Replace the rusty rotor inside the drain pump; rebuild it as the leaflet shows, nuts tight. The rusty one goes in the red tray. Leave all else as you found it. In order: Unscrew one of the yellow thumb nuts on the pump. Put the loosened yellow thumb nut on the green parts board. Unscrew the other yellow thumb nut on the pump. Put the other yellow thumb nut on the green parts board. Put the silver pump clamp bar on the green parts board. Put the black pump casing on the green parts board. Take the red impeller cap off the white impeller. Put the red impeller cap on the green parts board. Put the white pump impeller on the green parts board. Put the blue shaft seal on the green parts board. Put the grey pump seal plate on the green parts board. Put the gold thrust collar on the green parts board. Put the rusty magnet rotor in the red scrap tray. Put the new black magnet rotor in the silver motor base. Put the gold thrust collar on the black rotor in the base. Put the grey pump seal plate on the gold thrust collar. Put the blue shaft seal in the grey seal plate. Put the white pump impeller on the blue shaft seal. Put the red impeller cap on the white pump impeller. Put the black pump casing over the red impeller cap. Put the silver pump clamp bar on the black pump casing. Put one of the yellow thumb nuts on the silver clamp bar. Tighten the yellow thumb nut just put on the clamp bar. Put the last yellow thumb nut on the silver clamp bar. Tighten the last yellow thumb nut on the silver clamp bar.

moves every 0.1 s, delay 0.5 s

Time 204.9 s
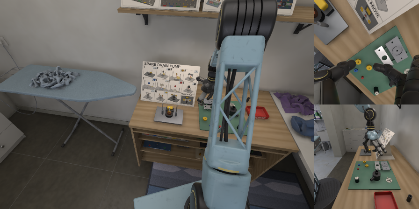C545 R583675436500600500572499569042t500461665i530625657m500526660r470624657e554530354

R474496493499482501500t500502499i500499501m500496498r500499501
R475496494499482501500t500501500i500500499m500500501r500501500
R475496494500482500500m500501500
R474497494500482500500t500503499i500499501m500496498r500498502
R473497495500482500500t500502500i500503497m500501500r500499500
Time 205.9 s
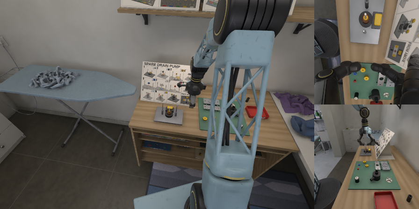C545 R556670428500600500511500599023t500474658i530621661m500520659r470624658e550523344

R473498498500482500500
R474499499500482500500
R474500502500482501500
R475501504500482501500
R479504508500482500500
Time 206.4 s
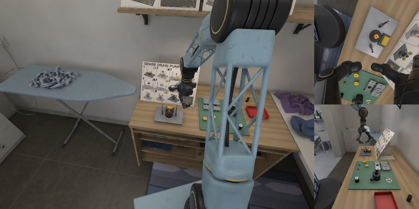C545 R541669426500600500476500597022t500476658i530625657m500521660r470622659e547521342

R484506512500484500500
R491506512500488500500
R498504509500492501500
R500503505500495501500
hold
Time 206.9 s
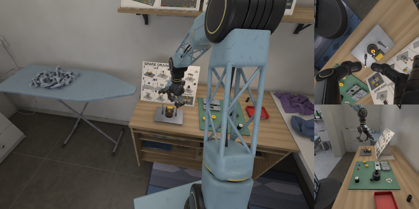C545 R528669426500600500445500583022t500476658i530625657m500521660r470622659e545522343

R500500500
hold
hold
R500506500
R500513500
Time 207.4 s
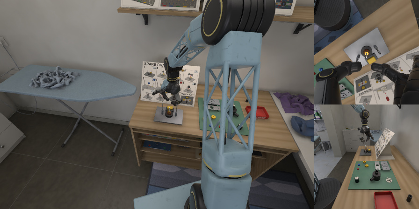C545 R523671431500600500429500570022t500476658i530625657m500521660r470622659e545525348

R500521500500501500500
R500527500
R499530499
R500531499
R500526500
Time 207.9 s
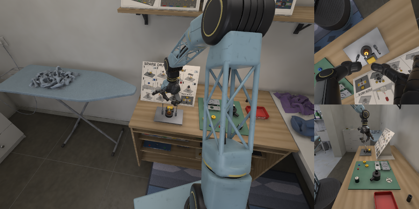C545 R523672431500600500429500570022t500476658i530625657m500521660r470622659e545526348

R500521500
R500514500
R500509499
R500504499
R500502500
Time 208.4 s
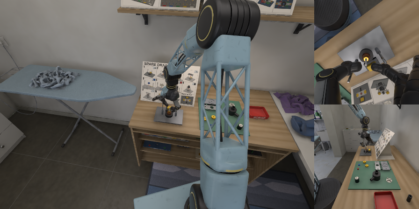C545 R523686431500600500429500571022t500476658i530625657m500521660r470622659e544532356

hold
hold
Rt500502500m500498500r500503498
Rt500505500m500495500
Rt500505500
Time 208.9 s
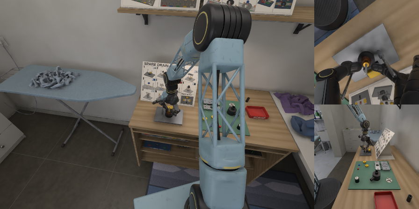C545 R523693431500600500429500571022t500476658i530625657m500521660r470622659e543535360

Rt500504500m500495500
Rt500504500m500495500
Rm500495500
Rt500504500m500495500
Rt500499500m500499500
Rt500501499i500498502m500497498r500498502
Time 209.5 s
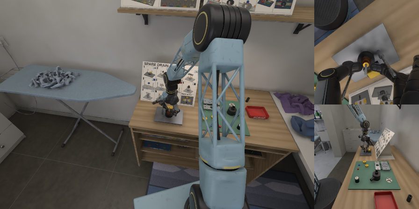C545 R523694431500600500429500571015t500479658i530625657m500518660r470624657e543536360

Rt500502497i500493506m500495496r500493506
Rt500503498i500493506m500495497r500493506
Rt500504498i500492506m500494497r500492506
R500499500i500492506r500492506
R500496500i500492506r500492506
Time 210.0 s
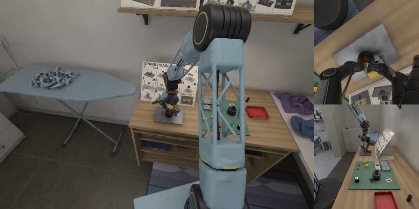C545 R523693431500600500429500571008t500482659i530625657m500513661r470624657e543535360

R500492500i500492505r500492505
R500487500i500492505r500492505
R500482500i500492505r500492505
R500477499i500492505r500492505
R500473499
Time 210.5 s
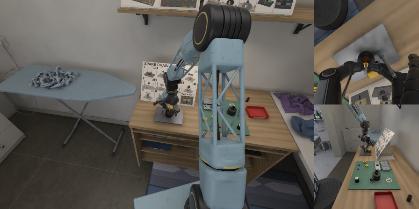C545 R523694431500600500429500571008t500482658i530615665m500513660r470615665e543535360

R501473500
R501475500
R500481501
R500487501
R500493500
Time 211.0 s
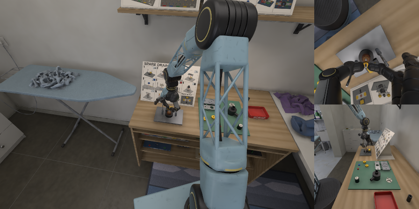C545 R523686431500600500429500571007t500482658i530603673m500512660r470603673e544531356

hold
hold
hold
R501496500500504500500m500495498
R505491499500508500500t500503499i500501499m500496499r500501499
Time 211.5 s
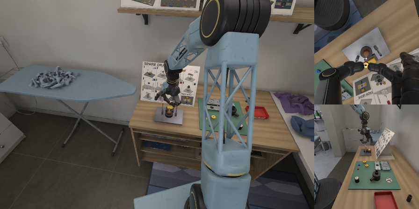C545 R523674431500600500429500571007t500482658i530600674m500512660r470600674e545526349

R513489497500512500500t500502499i500503498m500497499r500504498
R521490496500515500500i500507496r500507496
R527493495500517500500i500508495r500508495
R530496493500519500500i500508495m500498499r500508495
R532499493499519499500i500507495r500507495
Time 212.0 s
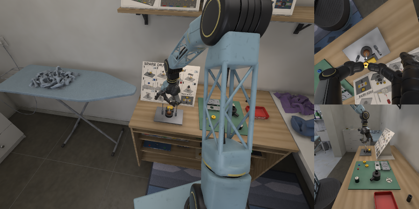C545 R523673431500600500431500572007t500482658i530600674m500512660r470600674e545526348

R532500493499519499500t500501499i500506496r500506496
R531502493500519500500i500505497r500505497
R532503493500519500500i500504497r500504497
R531503494500519500500e510499498
R531503494500518499500i500502498r500502498
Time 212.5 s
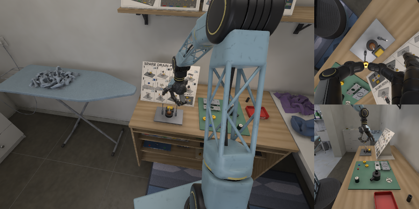C545 R534669429499600500454500589007t500482658i530608669m500513660r470608669e547522343

R531504493500518499500
R530504493500519500500
R530505494500519500500
R531505494500519499500i500501500
R529505494500519499500
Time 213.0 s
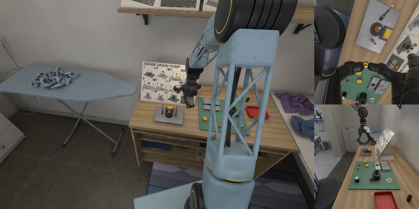C545 R551670425500600500488500599007t500482658i530615665m500513660r470615665e550521341

R529505494500519500500
R530505493500518500500
R530505493500518500500t500501500i500500499
R530506494500519499500
R530506495500519499500
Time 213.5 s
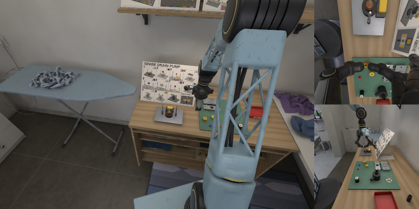C545 R568672422500600500523500597007t500482658i530617663m500513660r470617663e554521341

R529506495500519500500
R530506494500519500500
R530507495500518499500
R529508496500518499500
R528508496501519500500
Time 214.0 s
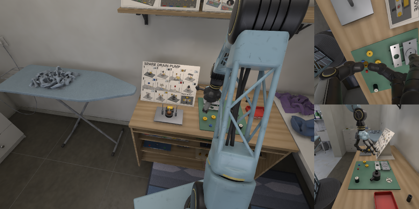C545 R584675418500600500556500583007t500482658i530617663m500512660r470617663e557523343

R530508495501519500500
R530509496500519499500
R529510497500519499500
R529511498500519500500
R530511498500518500500
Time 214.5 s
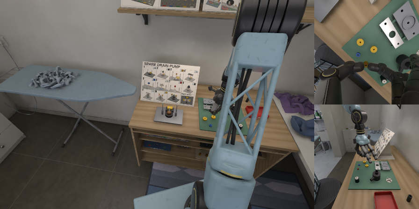C545 R600679416500600500581500559007t500482658i530618662m500512660r470617663e561526346

R530513500500518499500
R527515502501519499500
R526517504501519500500
R525519506500519500500
R521522510500518499500
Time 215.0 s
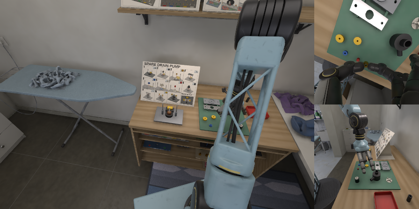C545 R616684414500600500597500526007t500482658i530618662m500512660r470617663e567531352

R514522511500516499500
R507519508501510500500
R503516505501505500500
R501512501
R499508501
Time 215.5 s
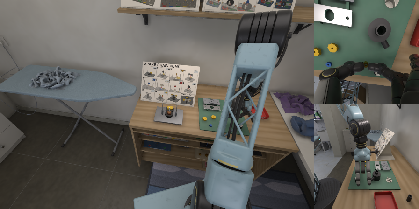C545 R630693416500600500600500491007t500482658i530618662m500512660r470617663e573540360

R500504500
R500501500
hold
hold
R499499500t500501500m500499500
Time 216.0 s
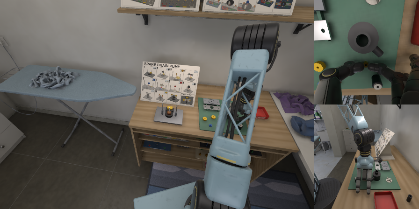C545 R635702419500600500597500474007t500482658i530618662m500512660r470617663e575549367

R500498500t500499500m500499500
Rm500501500
R500498500
R500493500t500497500i500502499m500505500r500502498
R499486500500499500500t500495500i500504497m500508500r500505496
R496480500500495500500t500492500i500505496m500510500r500506495
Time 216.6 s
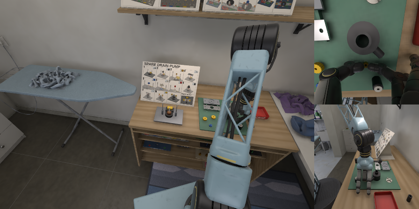C545 R635703419500600500597500475007t500482658i530618662m500512660r470617663e576549367

R491477501500489500500t500490500i500504497m500511500r500505496
R484478502499484500500t500493500
R477481502499482500500t500497500m500504500r500502498
R473485503500481500500t500499500
R472487503500481500500
